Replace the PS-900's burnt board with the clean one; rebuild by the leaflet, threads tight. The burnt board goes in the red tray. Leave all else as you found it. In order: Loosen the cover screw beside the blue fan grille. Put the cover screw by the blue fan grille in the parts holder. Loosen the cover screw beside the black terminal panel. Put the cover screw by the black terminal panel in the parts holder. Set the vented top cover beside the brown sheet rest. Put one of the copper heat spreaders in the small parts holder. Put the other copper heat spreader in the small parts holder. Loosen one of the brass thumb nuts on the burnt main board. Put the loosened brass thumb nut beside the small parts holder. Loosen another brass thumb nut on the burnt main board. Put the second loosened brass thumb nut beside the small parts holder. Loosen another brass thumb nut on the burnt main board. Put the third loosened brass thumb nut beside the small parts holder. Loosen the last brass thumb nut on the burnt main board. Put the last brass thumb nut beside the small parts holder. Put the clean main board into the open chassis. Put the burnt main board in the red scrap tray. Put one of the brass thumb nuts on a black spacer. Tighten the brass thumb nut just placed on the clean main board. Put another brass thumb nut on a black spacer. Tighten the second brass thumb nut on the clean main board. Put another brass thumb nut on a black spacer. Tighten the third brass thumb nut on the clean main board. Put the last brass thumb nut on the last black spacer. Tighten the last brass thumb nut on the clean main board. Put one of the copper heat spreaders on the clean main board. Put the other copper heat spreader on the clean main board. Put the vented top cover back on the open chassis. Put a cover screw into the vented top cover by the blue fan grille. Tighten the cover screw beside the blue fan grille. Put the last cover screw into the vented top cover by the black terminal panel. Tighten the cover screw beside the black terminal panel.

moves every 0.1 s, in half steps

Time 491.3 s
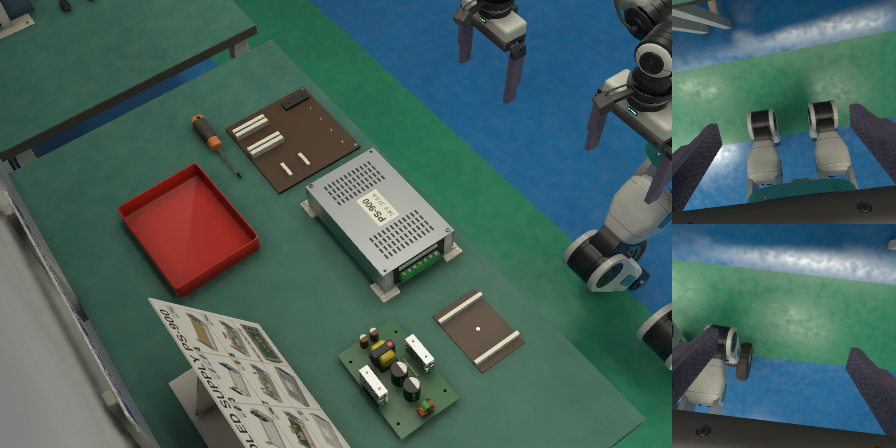C555 R553780531500600500446500584128e588719597 L600764456500600500446500584128e657711409

hold
R500496500 L500496500
R500484500e500482500 L500482500e500482500
R500466500e500466500 L500466500e500464500
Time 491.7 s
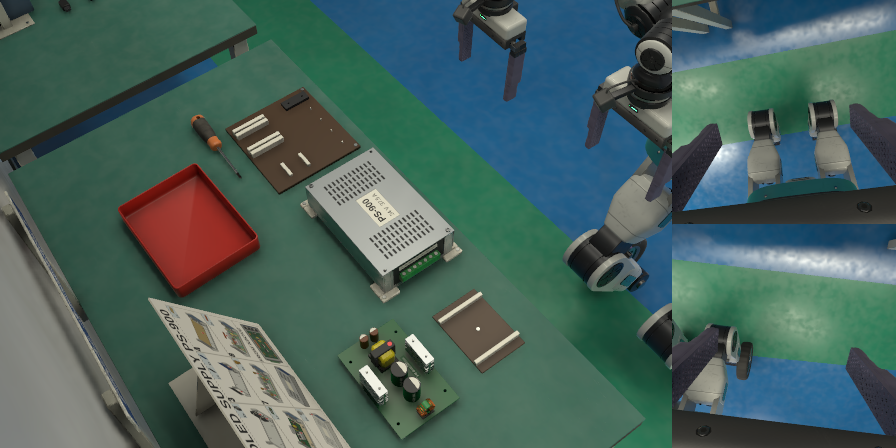C555 R553777531500600500446500584128e588718597 L600761456500600500446500584128e657709410

R500454500e500456500 L500454500e500456500
R500448500e502454499 L500448500e499456503
R500450500e502454499 L500450500e501456502
R500456500e500458500 L501456502e501458502
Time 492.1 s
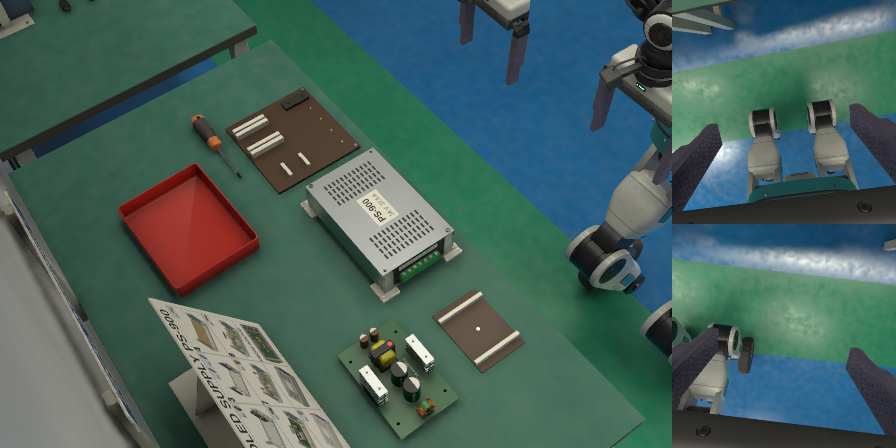C555 R553766531500600500446500584128e588708597 L600750456500600500446500584128e657699410

R500460500e500460500 L500462500e500460500
R500462500e500460500 L500464500e500460500
R500464500e500460500 L500464500e499460498
R500472500e496464502 L500472500e498462496
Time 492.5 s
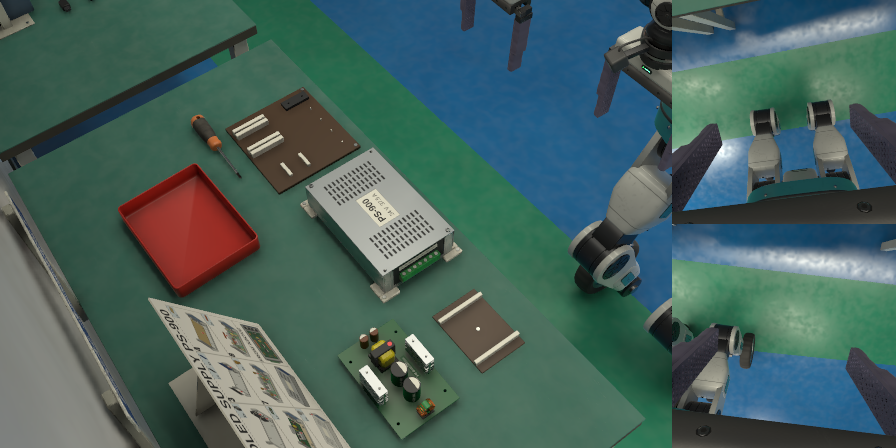C555 R553758531500600500446500584128e588699597 L600743457500600500446500584128e657691410

Re496480502 L500486500
R500498500
hold
hold
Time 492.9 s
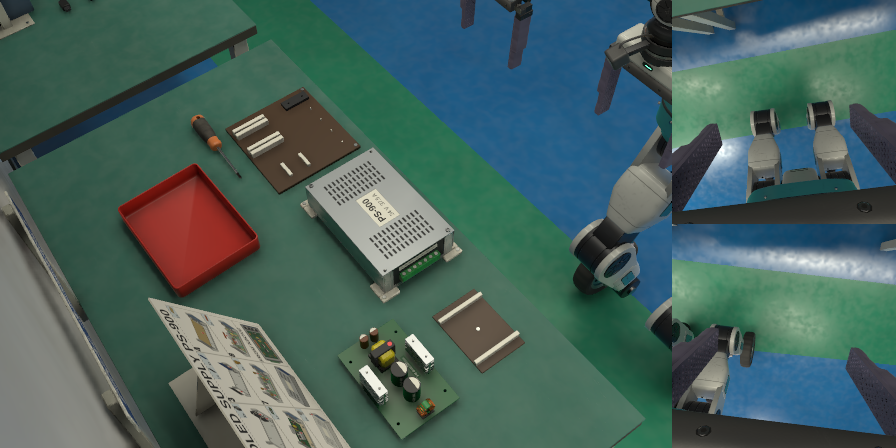C555 R553757531500600500446500584128e588697597 L600741456500600500446500584128e657688409

hold
hold
R498500501
R498500505500502500500
R499500512500506500500
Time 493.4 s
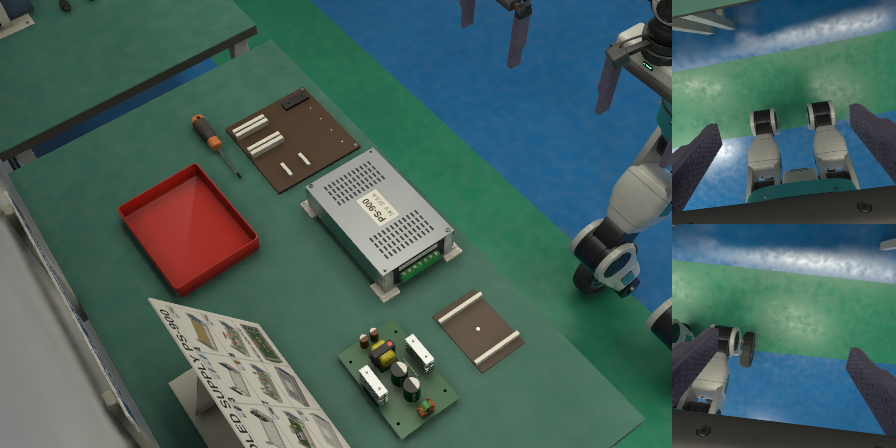C555 R553757531500600500447500585128e588697597 L600741456500600500446500584128e657688409

R500500518498508501500e512506514
R500502522498510501500e515506517 L500500500
R500502527498512501500e515510521
R498504532498514501500e516514523
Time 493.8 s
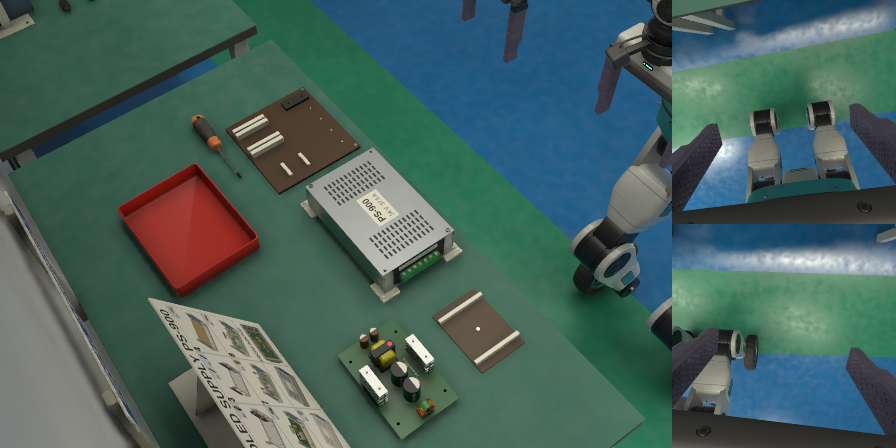C555 R553757537499600498454501589128e590699601 L600741456500600500446500584128e657688409

R500506536497514499500e518518527
R503508537496516497500e519520529
R507512537496518497500e520524530
R508516534496518497500e518530531
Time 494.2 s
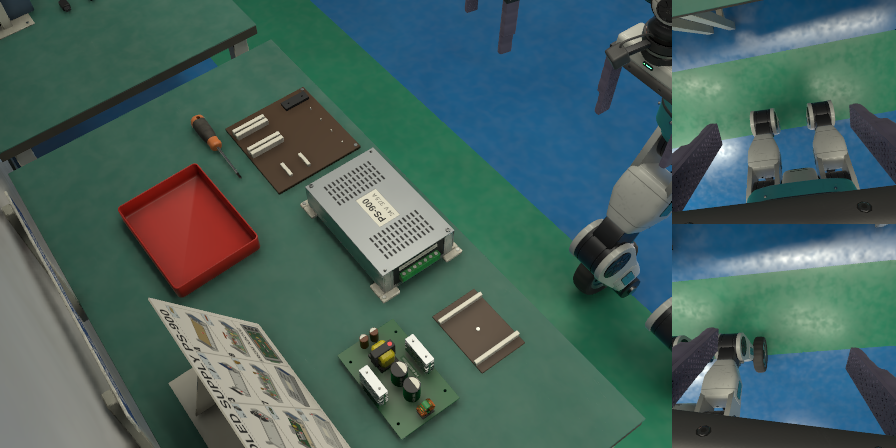C555 R553760545500600495466505594128e595704608 L600741456500600500446500584128e657688409

R509518531496516496500e517534529
R511522526496516496500e513538527
R514526520495516494500e511544526
R516530514494514492500e507546523
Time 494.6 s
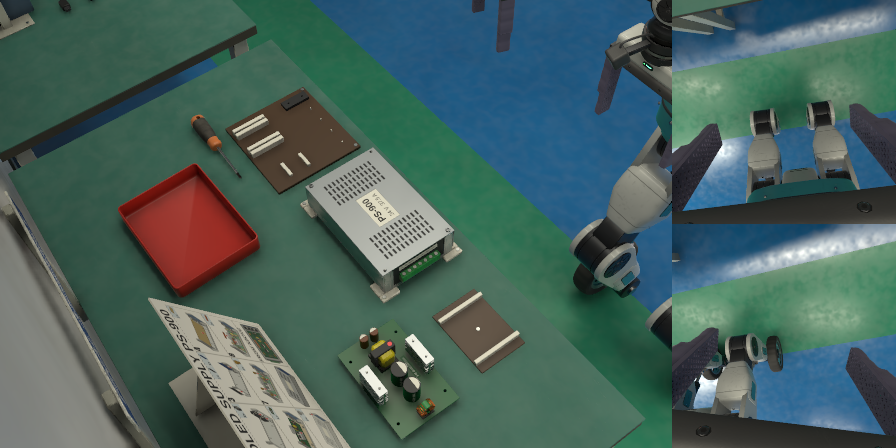C555 R555764549503600491476510597128e597713614 L600741456500600500446500584128e657688409

R517532507494510492500e505546520
R519530497495508494500e498550514
R519530488495506494500e491554509
R518530482495504494500e486552503
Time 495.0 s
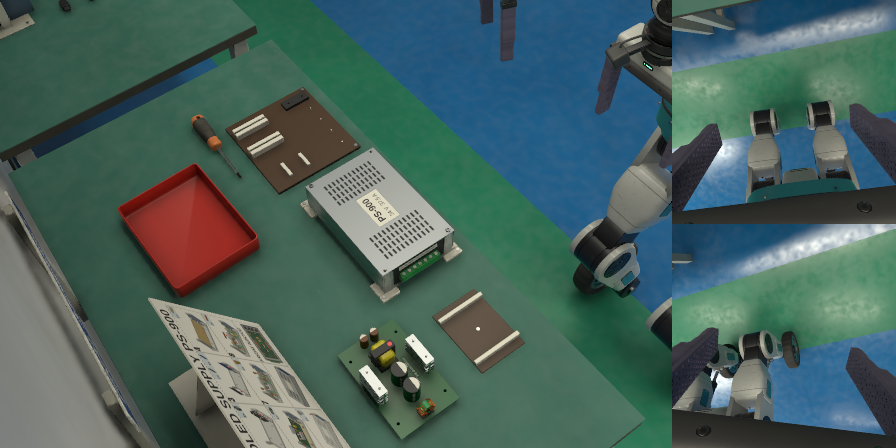C555 R559771549507599485484516597128e597724618 L600741456500600500446500584128e657688409

R520528477496502493500e481548498
R518524473497498495500e473544491
R518522469500496496500e469540487
R516518465501494497500e469534482
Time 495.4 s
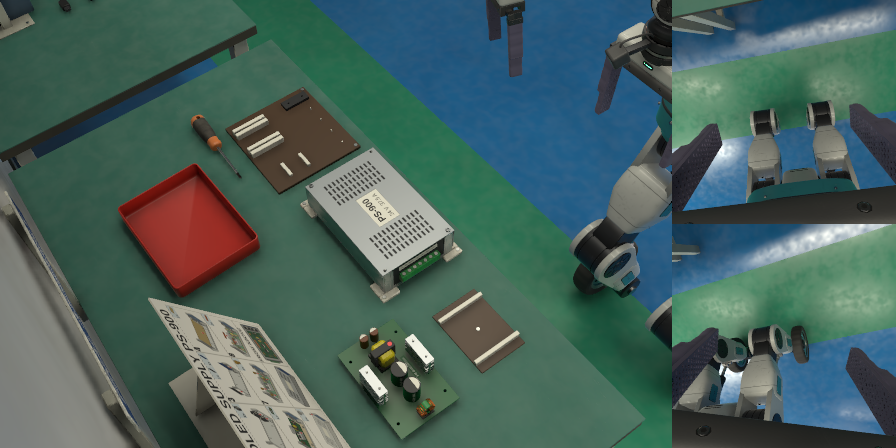C555 R564777542512598484483518597128e592734616 L600741457500600500446500584128e657688409

R516516465502494499500e468528480
R515512468503494501500e467522479
R513508469504492503500e468512476 Le500496500
R510504470506492504500e470504475 Le501498502
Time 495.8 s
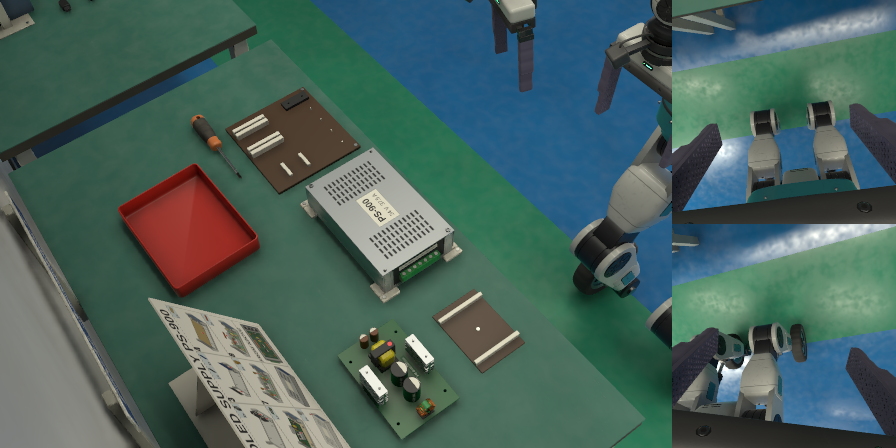C555 R567779535511598487478516596128e585738611 L600741456500600500446500584128e657687409

R509502473507492505500e466500472
R509500478507492505500e472496476 Le501498502
R506500481507492505500e478492478 Le501502502
R504498485506494508500e480492479
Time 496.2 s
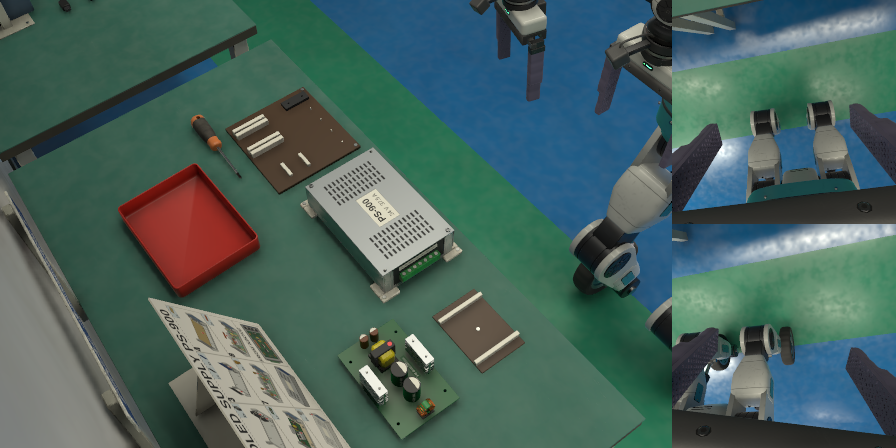C555 R569779531507600493472509596128e579738605 L600741456500600500446500584128e657687410

R503498487506494508500e483490479
R502498490507496505500e485488483
R501496493505496506500e489488488
R502498495505496506500
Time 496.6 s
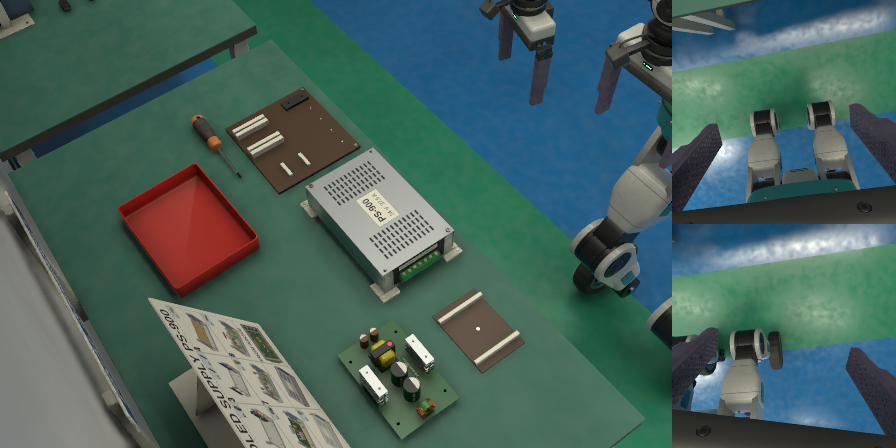C555 R569779529502600498468502595128e575735601 L600741456500600500446500584128e657687410

R501498497504498504500
R498498496e497490495
R499498498501500502500
hold
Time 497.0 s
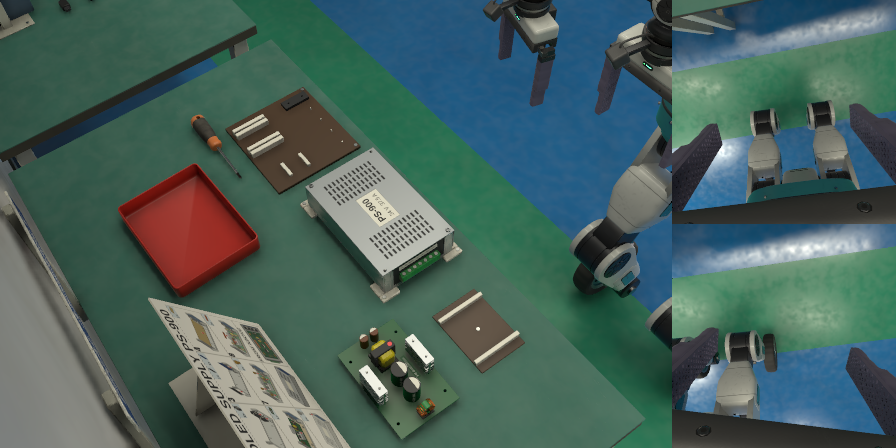C555 R569778528500600500468500595128e574734600 L600741456500600500446500584128e657687410

hold
hold
B500500498
B501500490
B503500480
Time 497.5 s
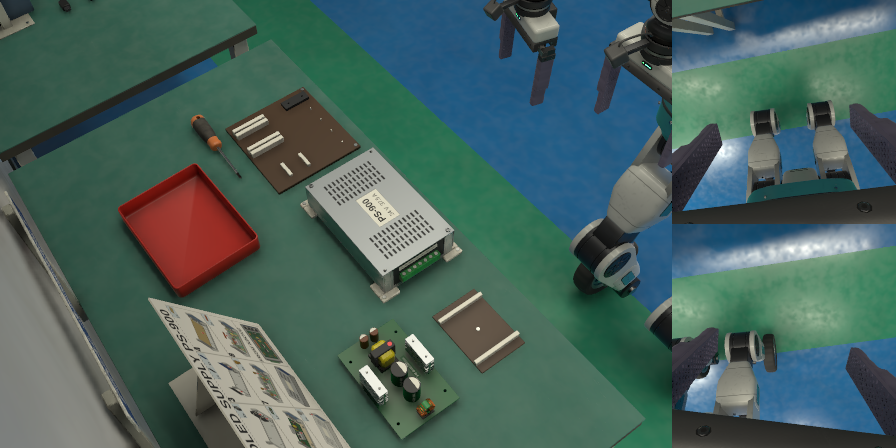C555 R569778529500600500468500595128e575734601 L600741457500600500446500584128e656687410

B504500469
L498500501 B505500459
R501500502 B506500449
B507499441
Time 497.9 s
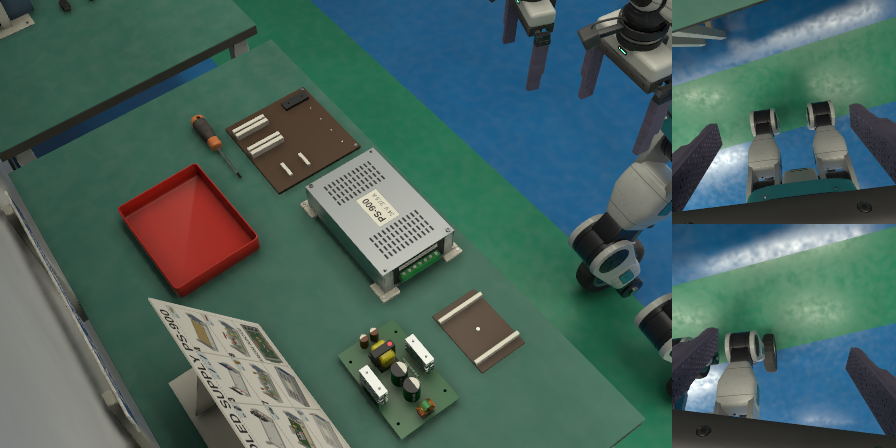C555 R571778541500600500481500598128e585734611 L592741466500600500457500591128e643687412

B508499435
L499500503 B508499430
R501500502 B509500425
B509500422
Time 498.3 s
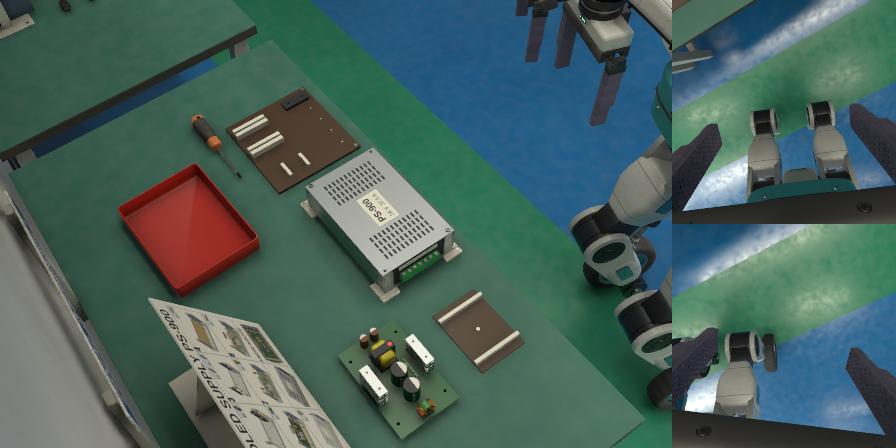C555 R577778562500600500502500600128e606734627 L582741484500600500478500597128e620687420

B510499421
B509499422
B509499424
B509500427
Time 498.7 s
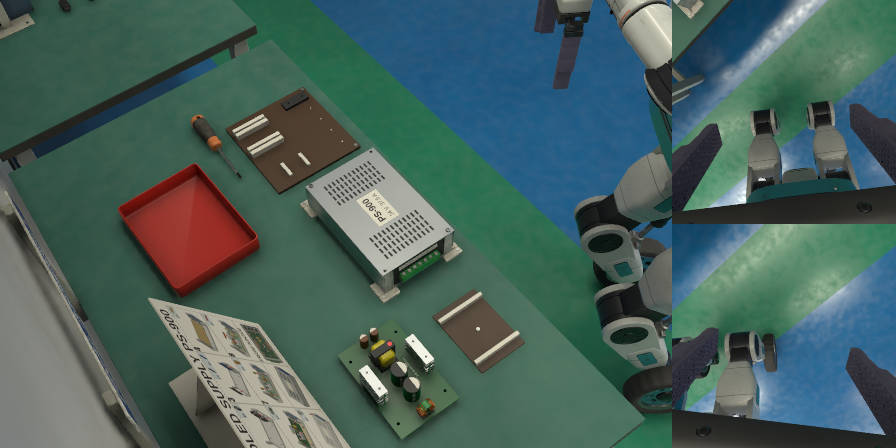C555 R589778582500600500525500597128e633734639 L575741505500600500501500600128e597687435

B508500432
B507500438
B507499445
B506499453
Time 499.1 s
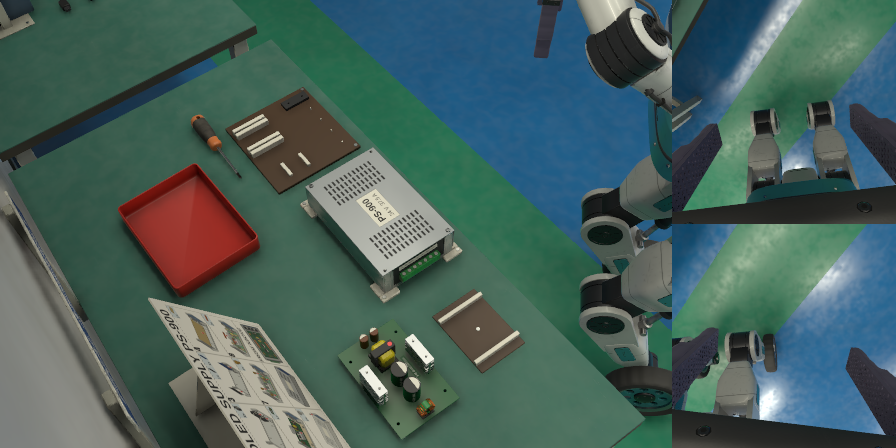C555 R603778596500600500543500590128e657734643 L574741524500600500520500598128e582687450

R497500499 B504500463
L499500498 B503500473
B502500484
R497500499 L499500498 B502500494
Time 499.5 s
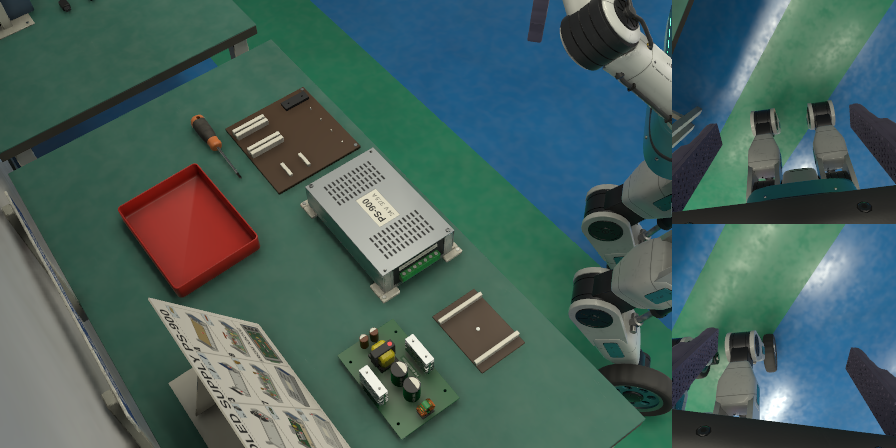C555 R609778602500600500551500586128e667734644 L574741532500600500529500596128e576687458

B507500499
B517500500
R498502501 B530500500
B541500500
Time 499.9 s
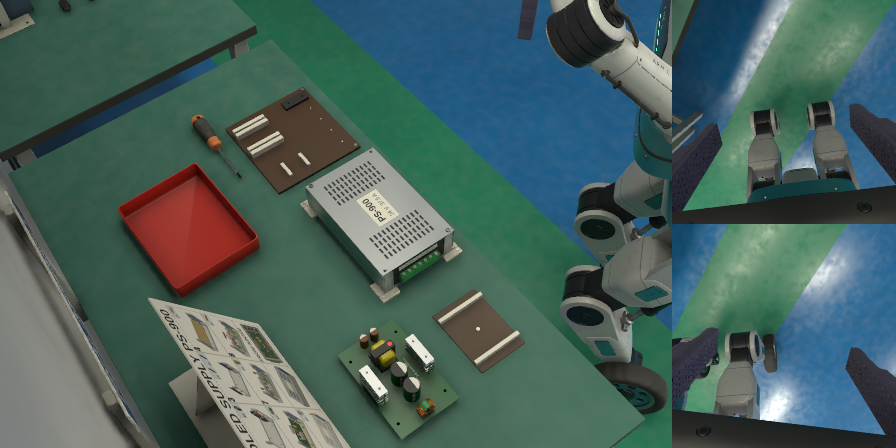C555 R603778604500600500551500586128e660734646 L568741534499600500529500596128e569687460

B550500500
B556500500
B561500500
B564500500
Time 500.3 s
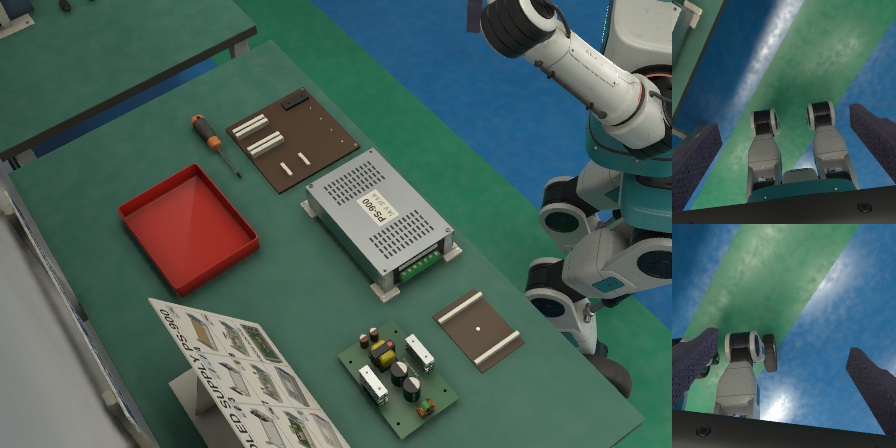C555 R579778611500600500551500586128e637734653 L545741541499600500529500596128e546687467

B565500500
B563500500
B559500500
L502500499 B553500500
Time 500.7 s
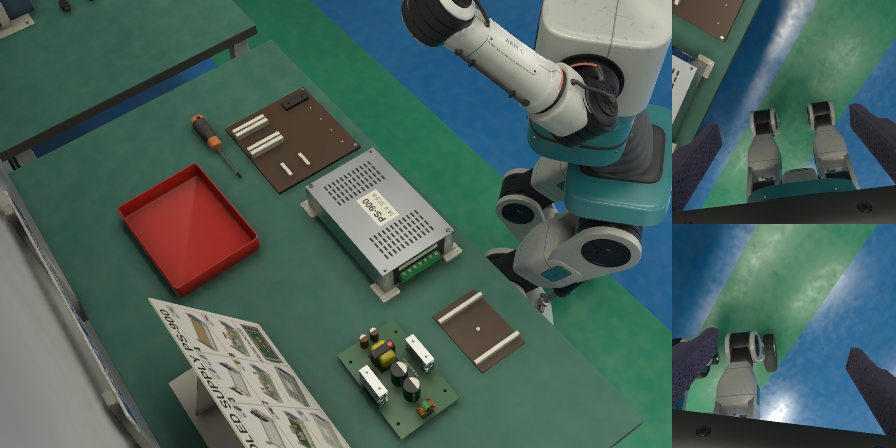C555 R556778618500600500551500586128e611734661 L521741548500600500529500596128e520687475

B545500500
B535500500
B524500500
B513500500
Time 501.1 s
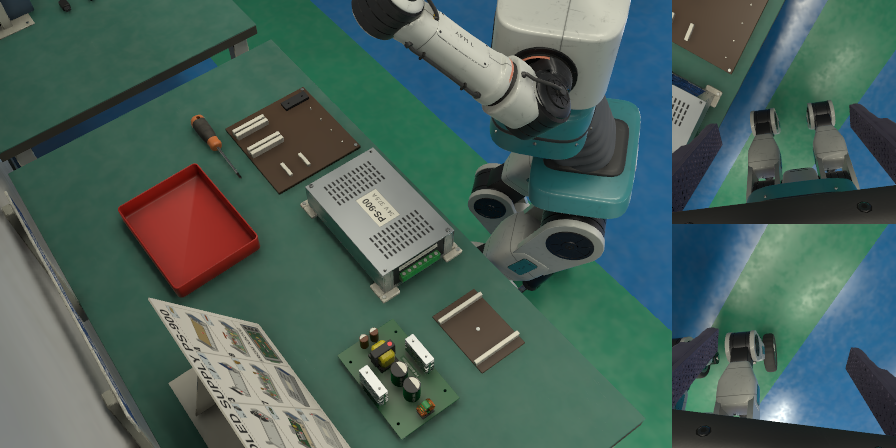C555 R538779623500600500551500586128e595734666 L503741553500600500529500596128e504687479

B504500502
B500500508
B501500517
B502500526
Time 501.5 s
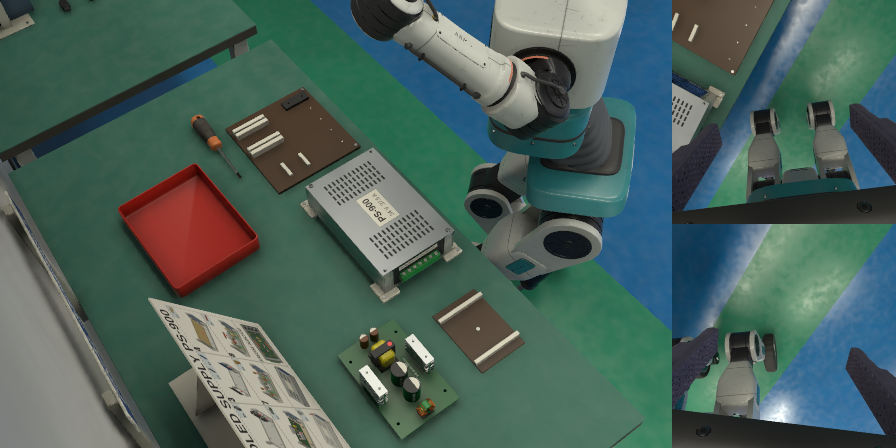C555 R534778622500600500549500587128e591734666 L501741551500600500527500596128e504687477

R497500499 L497502499 B504500534
L499500498 B505500541
B505501548
B505501556
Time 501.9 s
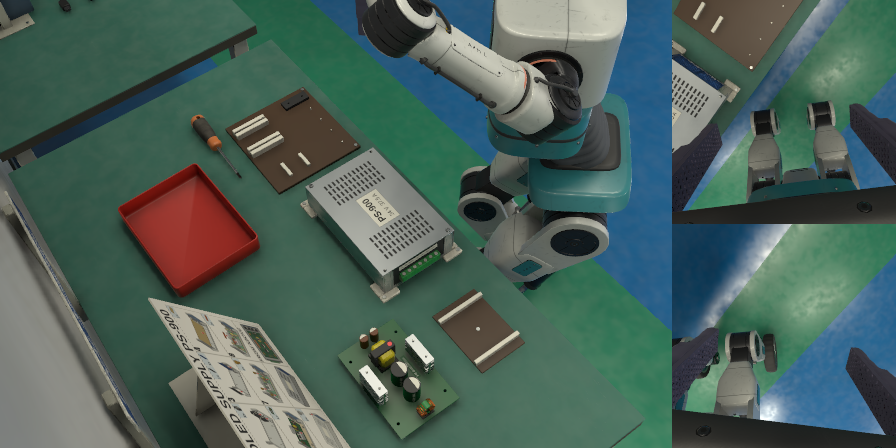C555 R521778615500600500538500592128e572734665 L497741540500600500515500599128e509687467

R499500498 B506500562
B506500567
L500500500 B506500572
L501500497 B507501576
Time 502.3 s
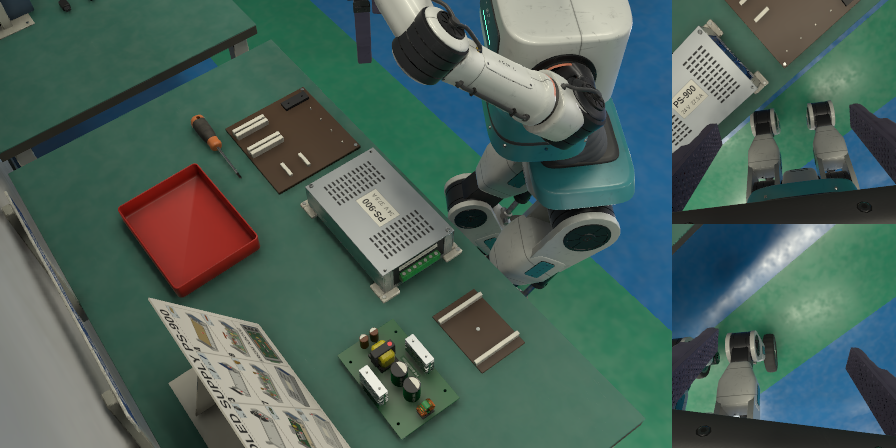C555 R502778599500600500519500598128e542734659 L494741522500600500494500600128e521687453

B508501578
R499500498500498500500 B508500580
B507500582
B507501582
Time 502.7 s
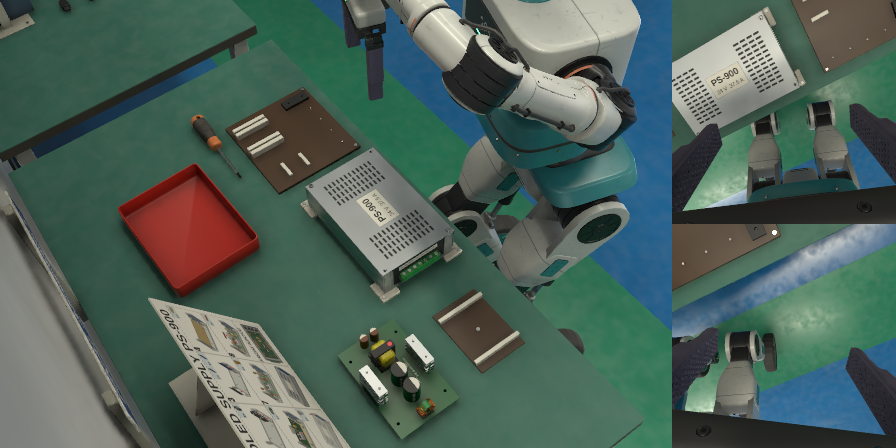C555 R486778579500600500497500600128e507734643 L494741501500600500473500596128e537687438

B507501581
B507501579
B507500576
B507500572
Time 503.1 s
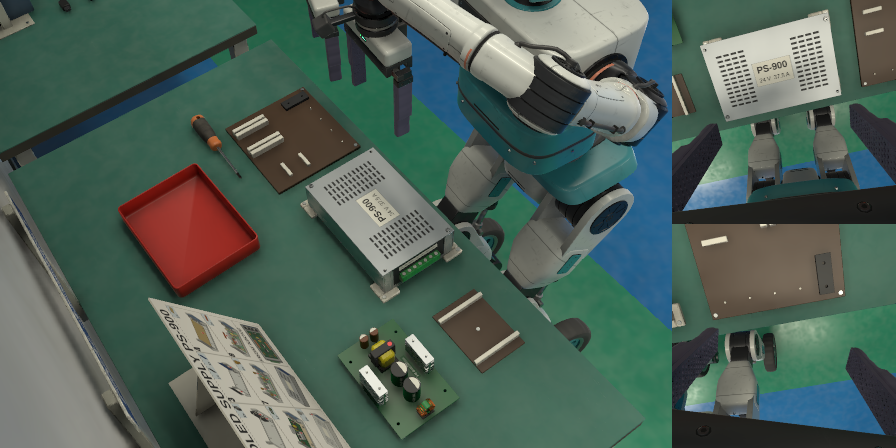C555 R473778552500600500472500596128e479734620 L500741479500600500451500587128e557687428

B506500568
B506501563
R501500502 B505500557
B505500550
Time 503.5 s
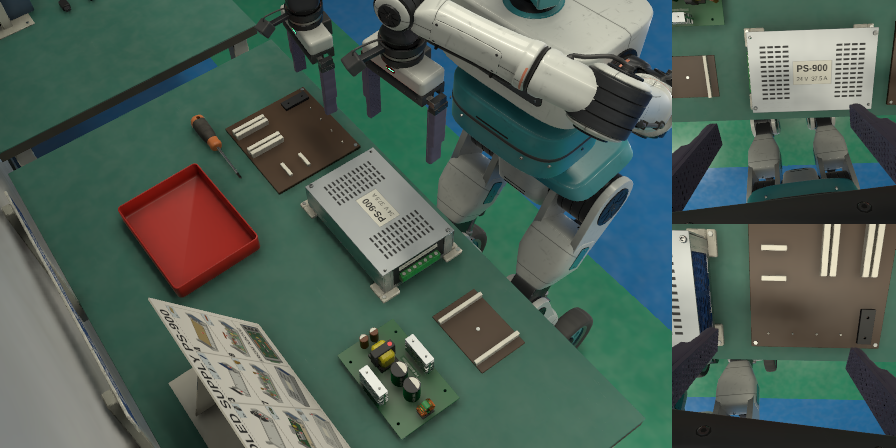C555 R468778526500600500452500588128e460734597 L510741461500600500433500574128e575687424

R499500503 L499500503 B504500543
B503500535
B502500527
B502500518
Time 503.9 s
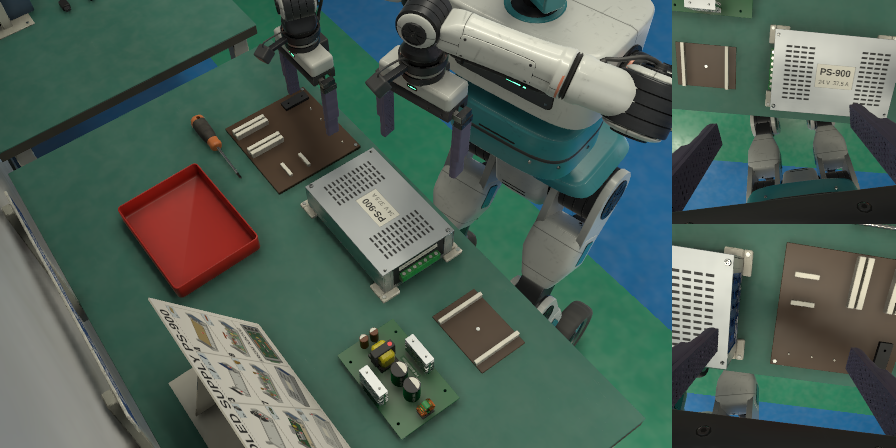C555 R467778513500600500442500582128e452734583 L517741453500600500425500566128e585687424

R498500501500502500500 L498500501 B501500509
R499500503
R501500502
hold
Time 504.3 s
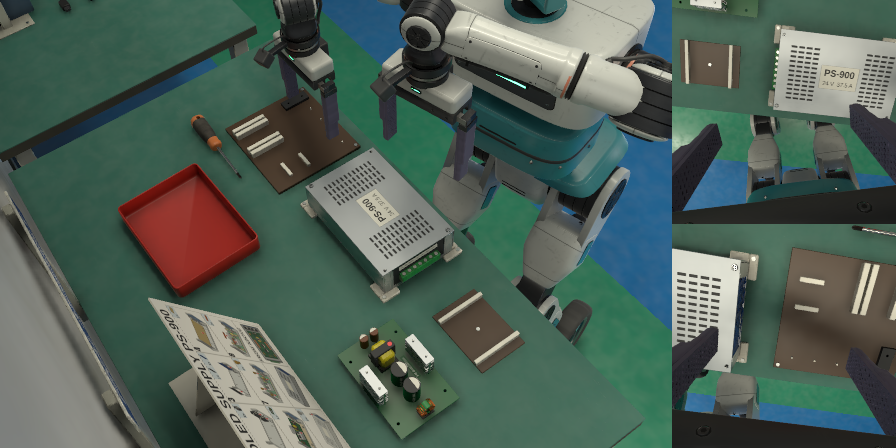C555 R467778512500600500442500581128e451734581 L517741452500600500424500565128e586687424

hold
hold
hold
B498500500
B493500500
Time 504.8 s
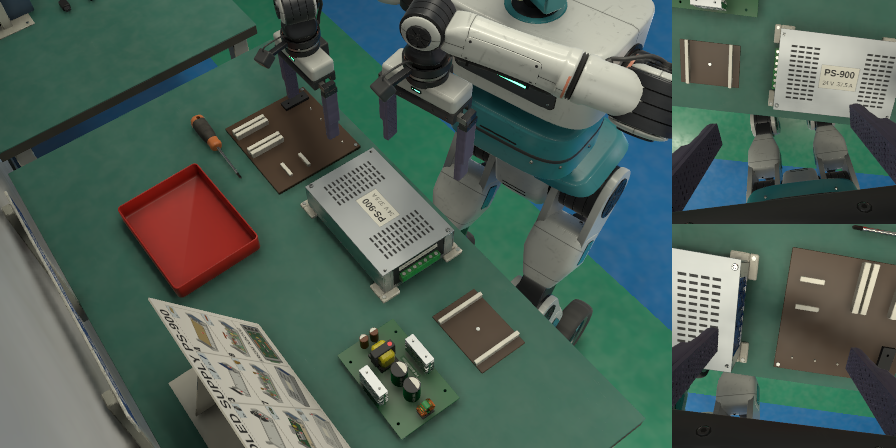C555 R467778512500600500442500581128e451734581 L518741452500600500424500565128e586687424

B490500500
B493500500
hold
hold
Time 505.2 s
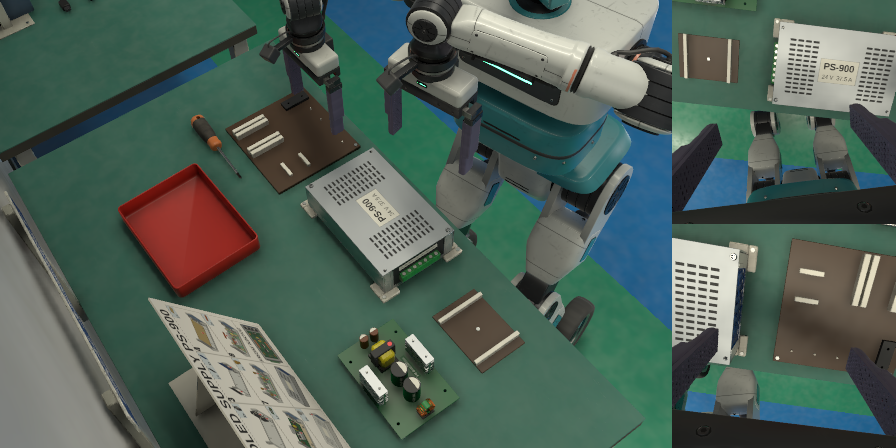C555 R469778514500600500442500581128e453734584 L519741454500600500424500565128e588687426

hold
hold
hold
hold
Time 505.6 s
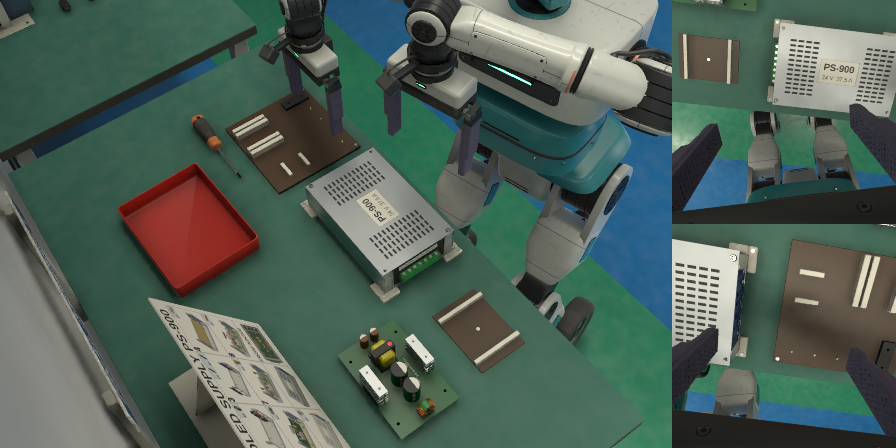C555 R469778514500600500442500581128e453734583 L519741454500600500424500565128e588687426

R497506490500542500500 L504518473500504500500
R497510481500586500500 L512538445500508500500
R496512475500600500500 L514554421500510500500
R495514478500600500460 L517560413500510500500
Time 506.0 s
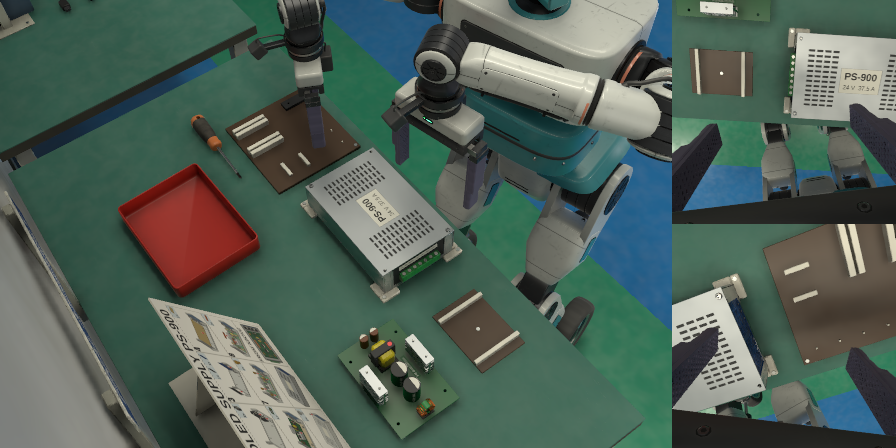C555 R468780510500600500488500599128e452734580 L521748444500600500427500569128e592693419

R496514479500602500460 L518560411500510500500
R497512477500602500460e494494483 L518560411500510500500e535538462
R495512476500600500460e496492484 L518562411500512500500e533536468
R495512478500600500460 L518562411500512500500
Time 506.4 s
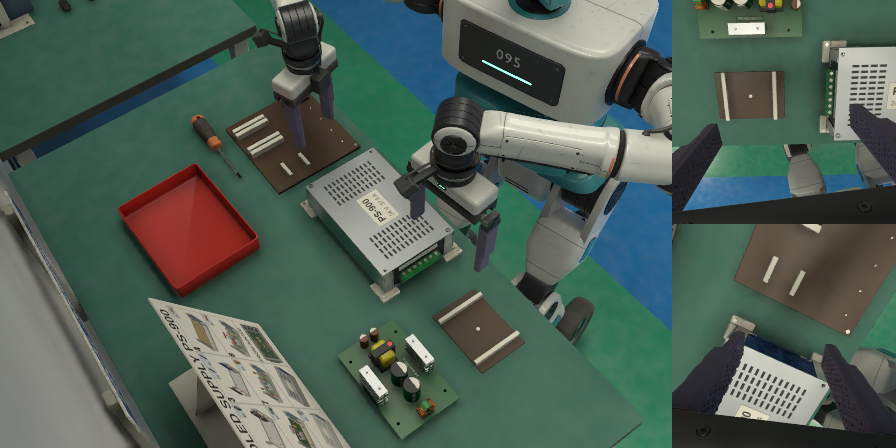C555 R467783505500600500568499574067e451733576 L526764422500600501434499575128e599702410

R495512478498602501460 L517562409497510499500
R495514478498602501460 L516560411497510499500
R495514478500600500500 L515554419498510501500
R495512478500600500500 L515548428500510500500
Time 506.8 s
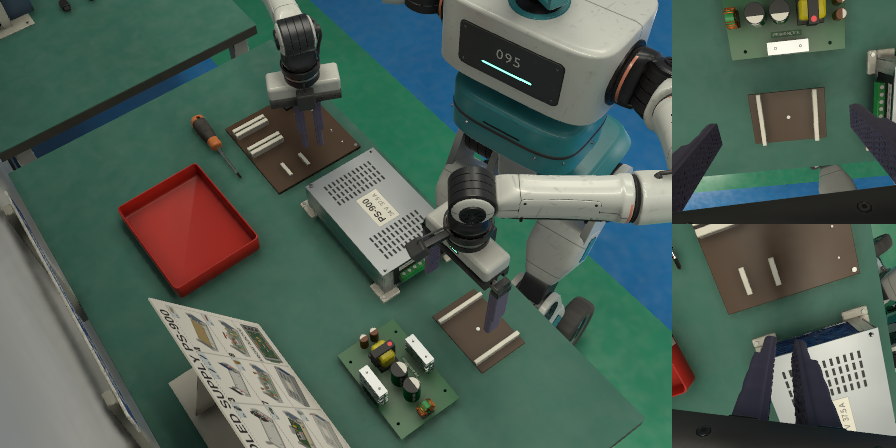C555 R467786501500600500599500516016e449734572 L529775405500600500439500580128e605711405

R497512477500602500500e496494479 L511540441500508500500
R495512478500602500500e496492484 L507530456
R495512478500600500500 L505516475498502501500
R495512478500602500500
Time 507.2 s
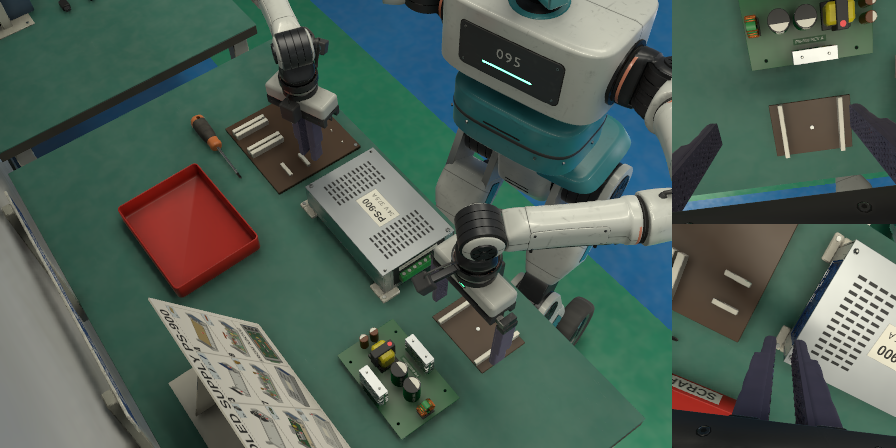C555 R466789495501600500576500435016e449733568 L532782395500600501443499582128e606715403

R496514479501602502500
R495514478499602503500
R495514478498600501500
R496514479500600500500e498494483
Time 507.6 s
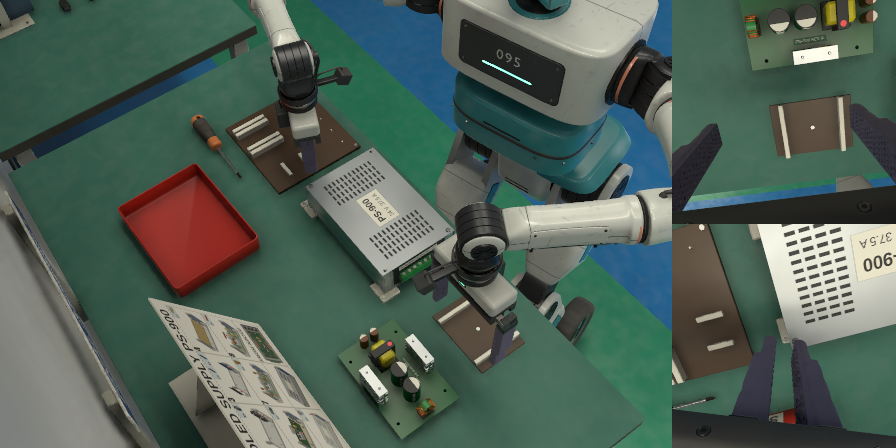C555 R465792490500600500510500401016e448734563 L532782395500600500443500582128e607715403

R497516481500602500500
R497518481500602500500
R496522488500602500500
R498522492500594500500
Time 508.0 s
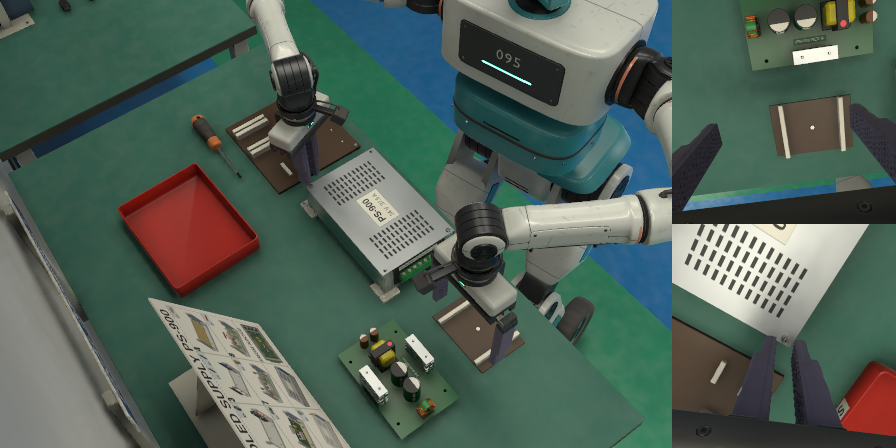C555 R464796487500600500438500421016e448734560 L532782395500600500443500582128e607715403

R500514496500558500500
R500504500500520500500
hold
R500500500
R500502500
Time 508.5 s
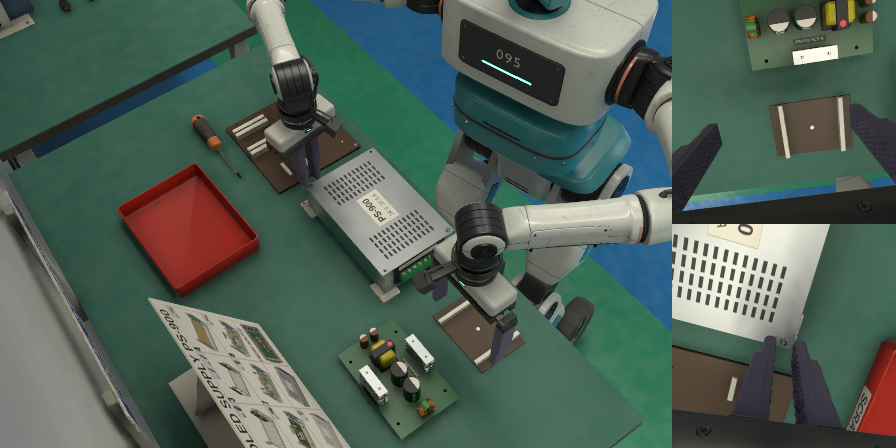C555 R464798487500600500426500433016e448735560 L532782396500600500443500582128e607715403

R501512502
R502520504
R501520502
R500518500
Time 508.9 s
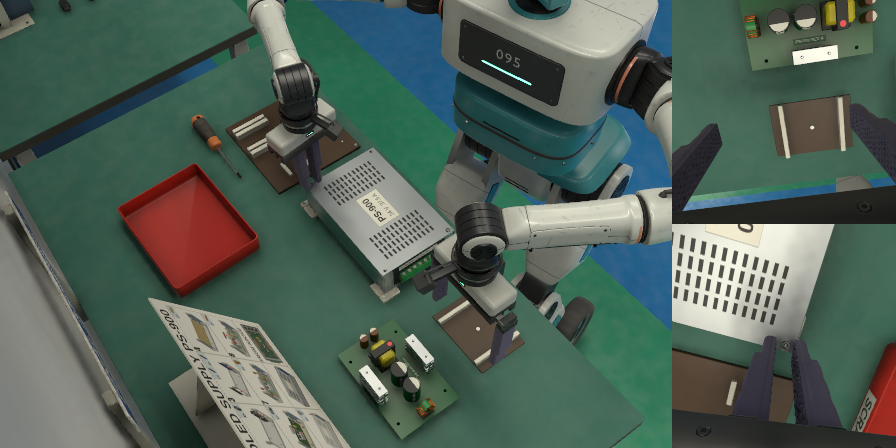C555 R464800487500600500426501433016e448736560 L532782396500600500443500582128e607715403

R499514498
R500512500
hold
hold
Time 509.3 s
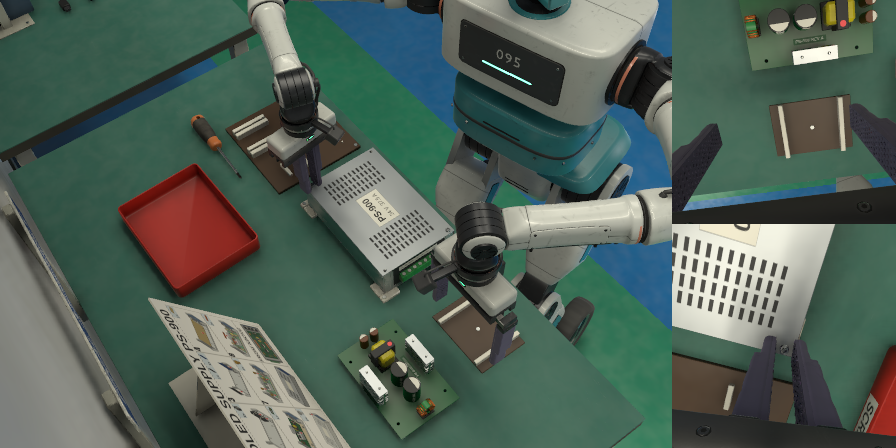C555 R464803487500600500426500433016e448737560 L532782396500600500443500582128e607715403

R500500500
R500498500500500500484
hold
hold
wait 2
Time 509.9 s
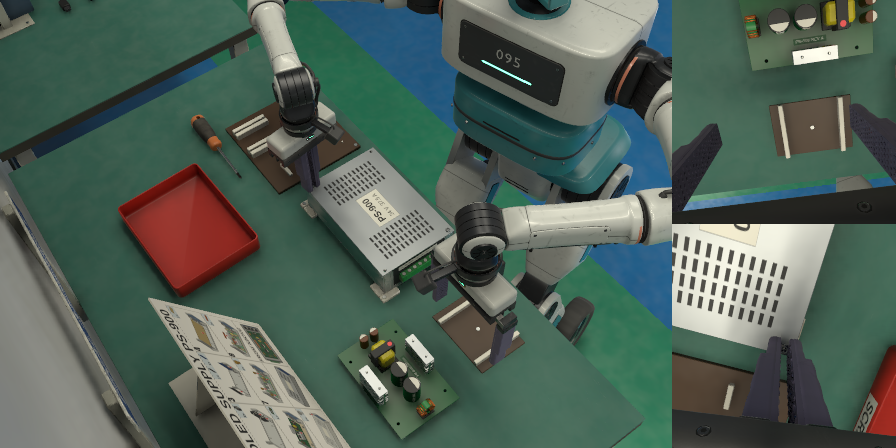C555 R464803487500600500426500433007e448737560 L532782395500600500443500582128e607715403

hold
R501500502500492500500
R501500502500454500500
R501500502500410500500e501494497
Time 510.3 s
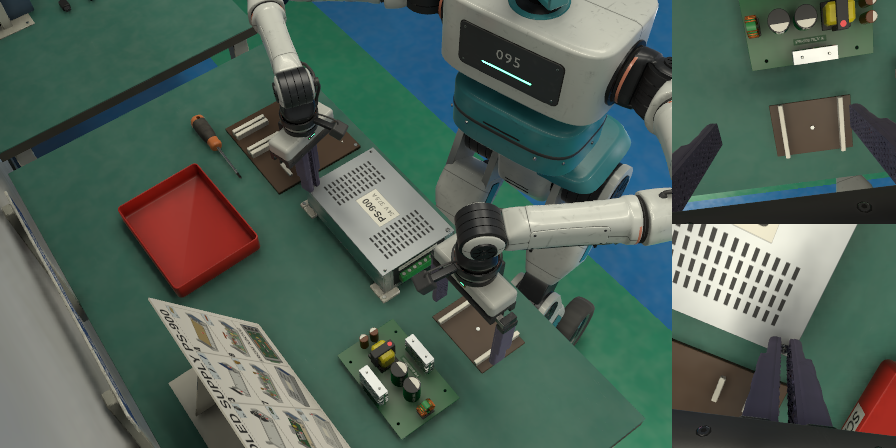C555 R464803487500600500437500423007e448737560 L532782395500600500443500582128e607715403

R501500502500388500500
R501500502500384500500
R501500502500386500500
R501500502500386500500
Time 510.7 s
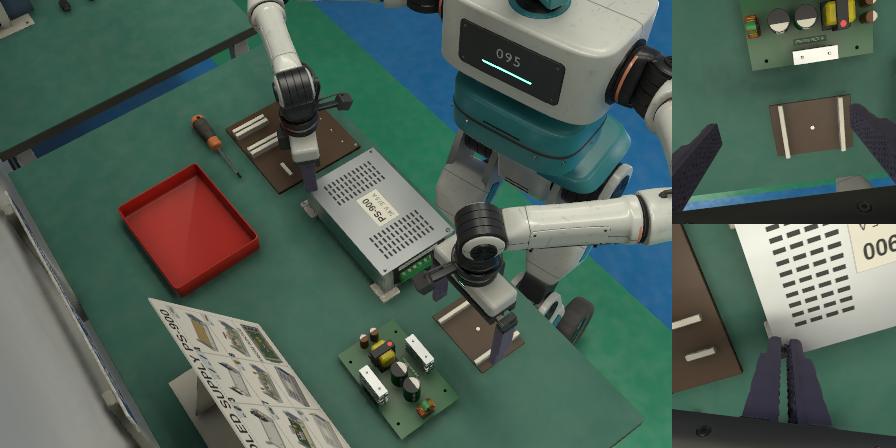C555 R464803487500600500516500401007e448737560 L532782395500600500443500582128e607715403

R501500502500384500500
R501500502500384500500e502496499
R501500502500386500500
R501500502500386500500
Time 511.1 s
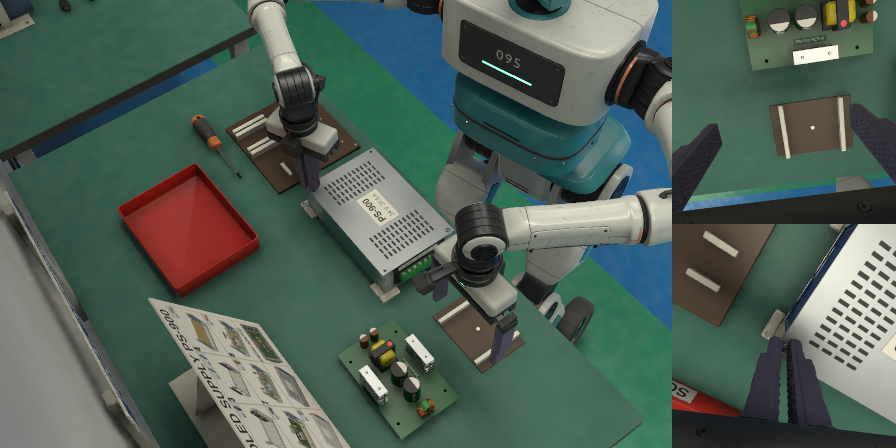C555 R464803487500600499585500448007e448737560 L532782395500600500443500582128e607715403

R501500502500386500500
R499500503501386502500
R499500503501384502500e501496497
R499500503502384499500
